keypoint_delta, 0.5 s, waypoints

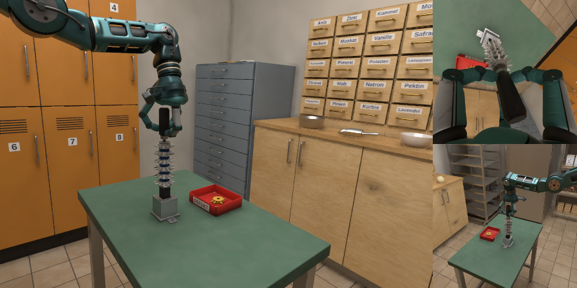R -140 141 714, -17 96 23, -59 -29 75, 24, tips 0 -22 135, 16 9 135, -16 9 135. Base. Camera 391, 1 23 97, 100 -4 0

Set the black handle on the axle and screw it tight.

R465502499539496514619505495t500508496i489493493m512493492 B500500500
